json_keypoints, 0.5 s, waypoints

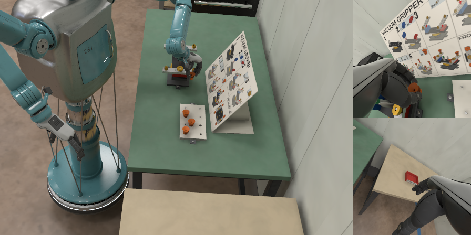R 339 -455 1153, 0 0 -100, 100 0 0, 96, tips 15 -12 123, 21 106 124, 4 106 125. L 456 262 1004, 1 0 -100, -37 -93 0, 21, tips 16 -30 123, 22 -64 125, 5 -67 125. Base. Camera 973 -1061 2198, -27 63 -72, 88 47 8
{"right": {"points": [338.4, -455.6, 1273.0, 280.5, -455.4, 1152.9, 396.5, -455.4, 1153.0], "thumb": [15.0, -12.0, 123.1], "index": [21.2, 105.6, 124.3], "middle": [4.0, 106.3, 125.3]}, "left": {"points": [455.5, 262.4, 1124.5, 448.7, 243.4, 1004.4, 463.9, 281.5, 1004.5], "thumb": [15.7, -29.6, 123.5], "index": [21.7, -64.1, 124.9], "middle": [4.5, -67.1, 124.8]}, "base": [0.0, 0.0, 0.000]}

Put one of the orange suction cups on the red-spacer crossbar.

{"right": {"points": [338.3, -455.3, 1273.1, 280.4, -455.2, 1153.1, 396.4, -455.2, 1153.2]}, "left": {"points": [436.2, 331.4, 1141.5, 431.5, 319.6, 1021.5, 441.1, 343.8, 1021.6], "thumb": [16.7, -48.6, 117.5], "index": [20.6, -51.0, 120.6], "middle": [4.7, -58.4, 121.7]}, "base": [-0.1, 0.2, 0.000]}
